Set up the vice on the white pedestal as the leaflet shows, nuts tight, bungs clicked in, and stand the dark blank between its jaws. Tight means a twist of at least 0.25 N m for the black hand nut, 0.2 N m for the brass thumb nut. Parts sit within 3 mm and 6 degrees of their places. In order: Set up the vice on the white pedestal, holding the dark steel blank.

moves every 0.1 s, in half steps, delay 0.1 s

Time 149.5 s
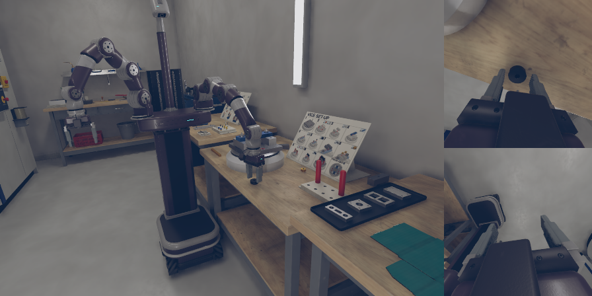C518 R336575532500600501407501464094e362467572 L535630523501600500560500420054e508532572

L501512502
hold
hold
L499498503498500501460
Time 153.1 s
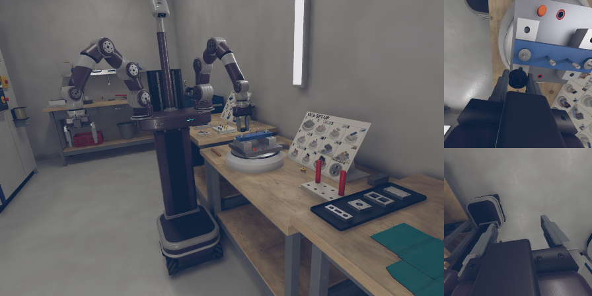C518 R336575532500600501407501464094e362467572 L528582582500600499593500536038e498470613

L495512535502480499500
L498510516500490500500
L500504504500496500500
hold
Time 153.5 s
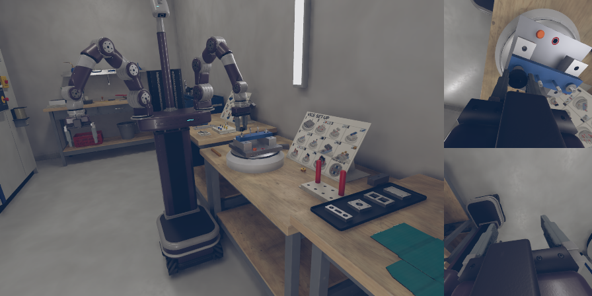C518 R336575532500600501407501464094e362467572 L526584590500600500585500553038e498470617

L501498502
hold
hold
L501502502
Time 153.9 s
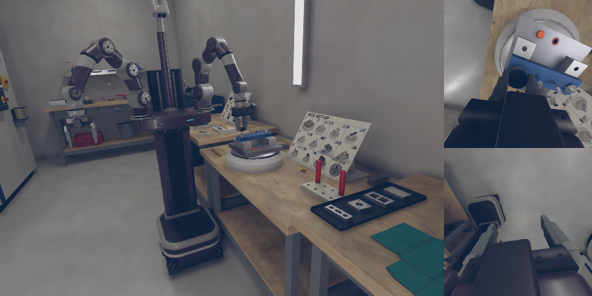C518 R336575532500600501407501464094e362467572 L526584590500600500585500553038e498470617

L501506502
L501508502
L501510502
L499510503
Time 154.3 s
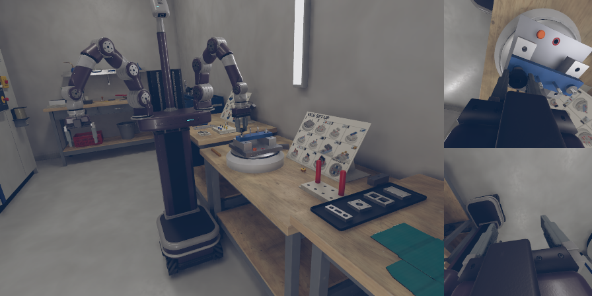C518 R336575532500600501407501464094e362467572 L527585590500600500585500553038e498470616

L499510503
L499512503
L501510502
L501506502
